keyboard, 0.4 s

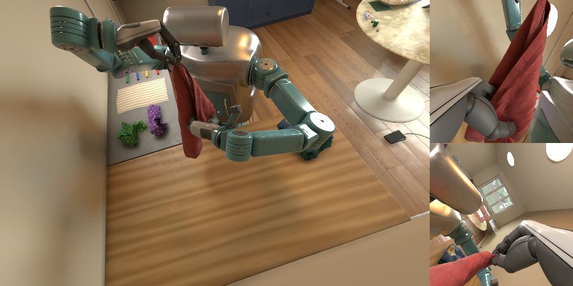R -136 309 466, 54 84 -6, 78 -47 42, 0, tips 14 39 124, 22 50 126, 4 45 124. L -99 541 462, -2 50 86, 100 0 2, 37, tips 15 -21 124, 21 -73 126, 4 -73 125. Base. Camera 818, -10 83 55, 99 12 0

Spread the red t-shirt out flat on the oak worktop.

L> x4 thumb 0 -3 0 index 0 4 0 middle 0 3 0
